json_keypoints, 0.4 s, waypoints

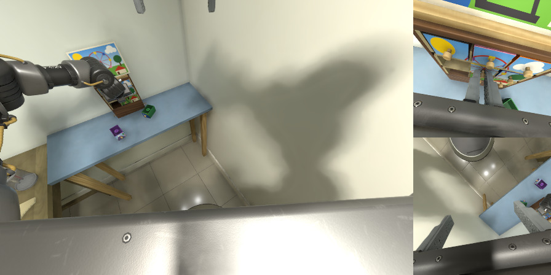R 441 30 570, 0 0 -100, 0 100 0, 110. L 735 419 146, 62 36 -70, 50 -87 0, 9. Base. Camera 120 -4 638, 55 -3 -84, -6 -100 0
{"right": {"points": [440.8, 30.3, 690.0, 440.8, -34.7, 570.0, 440.8, 95.3, 570.0]}, "left": {"points": [660.7, 376.2, 230.4, 742.1, 406.7, 146.4, 727.6, 431.9, 146.5]}, "base": [0.0, 0.0, 0.000]}

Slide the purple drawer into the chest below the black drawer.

{"right": {"points": [441.2, 30.0, 689.8, 441.3, -35.0, 569.8, 441.2, 95.0, 569.8]}, "left": {"points": [658.5, 375.6, 229.7, 744.2, 400.0, 146.6, 722.8, 437.2, 146.5]}, "base": [0.1, 0.0, 0.000]}
